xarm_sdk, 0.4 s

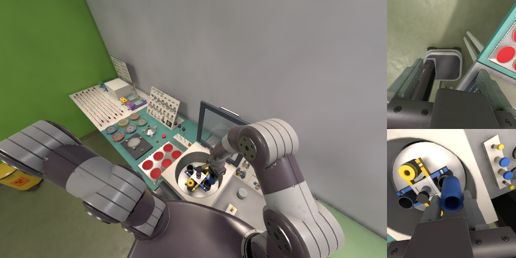R 329 -6 1057, -1 -2 -100, -69 -73 2, 40. L 101 486 1066, 0 1 -100, 98 -18 0, 94. Base. Camera 18 24 1734, 66 18 -73, 26 -97 0
right.set_servo_cartesian([329.0, -5.6, 1056.6, 179.0, -0.3, -43.3])
right.set_gripper_position(359)
left.set_servo_cartesian([101.5, 485.7, 1066.5, -179.9, -0.6, 79.8])
left.set_gripper_position(850)
base.move(0.0, 0.0, 0.0)

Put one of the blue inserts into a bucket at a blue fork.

right.set_servo_cartesian([329.5, 13.4, 1028.1, 179.6, 0.0, -43.3])
right.set_gripper_position(314)
left.set_servo_cartesian([101.9, 485.0, 1066.7, -179.9, -0.6, 79.8])
base.move(-0.2, 0.0, 0.0)
